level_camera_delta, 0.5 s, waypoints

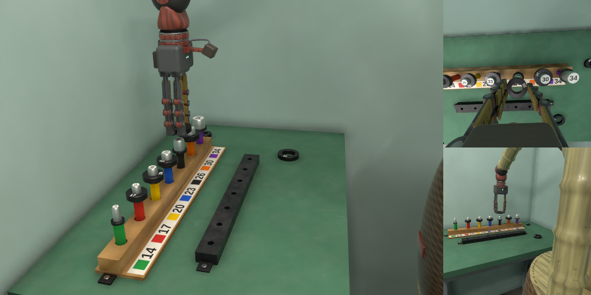R -104 316 875, 0 100 -1, 26 1 97, 48. Camera 1268, -1 40 92, 100 3 0

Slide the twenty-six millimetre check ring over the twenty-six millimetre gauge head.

R493505507501500500494
